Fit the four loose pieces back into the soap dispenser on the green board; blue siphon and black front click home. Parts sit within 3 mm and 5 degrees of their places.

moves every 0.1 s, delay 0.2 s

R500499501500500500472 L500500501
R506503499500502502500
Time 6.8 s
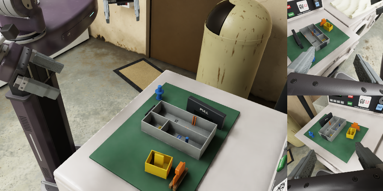C540 R449599379580558515515504401094e404496380 L483593462510557419401503490094e467492510

R516510497500504504500
R530518494501507508500
R543526490501510512500
R551531489501512514500
R552532489501513515500
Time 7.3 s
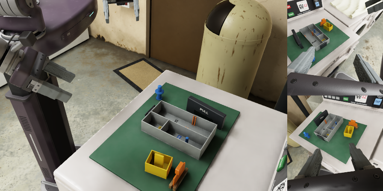C540 R460606376574567509505507400066e417498378 L483594462510557419401503490094e467492510

R552532490501514515500
R552532490501514515500
R552531491501514515500
R552531491501514515500
R549529492501513515500
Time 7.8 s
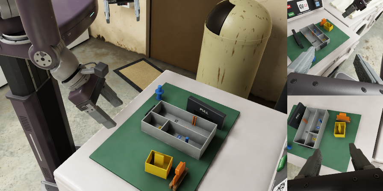C540 R488625371552585496480508402066e448507383 L483594462510557419401503490094e467492510

R543526493500511513500
R535520494500509510500
R523513496500507506500
R512506497500504503500
hold
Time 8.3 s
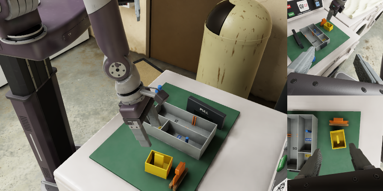C540 R507638367532594489462502408066e466516387 L483594462510557419401503490094e467492510

R500499500
hold
hold
hold
hold
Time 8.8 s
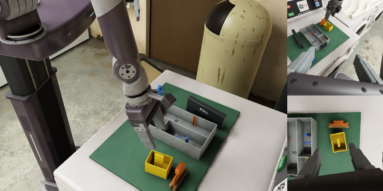C540 R509639367530595489460502408066e469518387 L483594462510557419401503490094e467492510

R498498501
hold
hold
hold
hold
